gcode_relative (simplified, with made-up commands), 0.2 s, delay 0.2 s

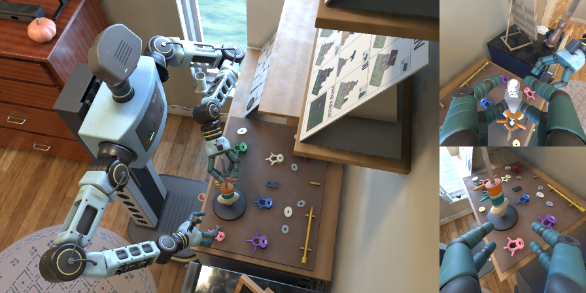R 337 -230 931, 38 66 -64, 86 -50 0, 59, tips 19 -38 131, 19 37 131, -19 37 131, -19 -37 131. L 379 -90 1055, 43 -67 -60, -84 -54 0, 35, tips 19 25 131, 19 -25 131, -19 -6 125, -19 6 125. Base. Camera 589 -631 2257, -19 47 -87, 97 24 -8

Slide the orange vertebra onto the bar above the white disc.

T1 G91 G1 X0.0 Y0.0 Z0.0 A0.0 B0.0 C0.0 S58.7
T2 G91 G1 X-0.8 Y0.1 Z-31.3 A0.0 B0.0 C0.0 S34.8
T2 M100 (middle) 0.0 -3.5 1.1
T2 M100 (ring) 0.0 3.1 1.8
